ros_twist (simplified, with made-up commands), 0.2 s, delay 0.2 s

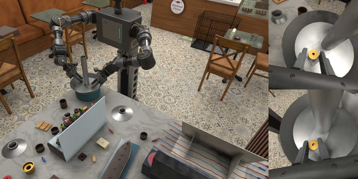R 524 2 126, -39 46 -80, 76 64 0, 24. L 514 124 123, 50 -48 -72, -69 -73 1, 33. Base. Camera 1284 993 1036, -65 -41 -64, -57 82 5

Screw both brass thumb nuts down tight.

right_twist: {linear: {x: 0.000, y: 0.000, z: 0.000}, angular: {x: 0.00, y: 0.00, z: 0.00}}
right_gripper: {position: 0.015}
left_twist: {linear: {x: 0.004, y: 0.001, z: -0.001}, angular: {x: 0.08, y: 0.11, z: 0.92}}
left_gripper: {position: 0.033}
cmd_vel: {linear: {x: 0.000, y: 0.000}, angular: {z: 0.00}}
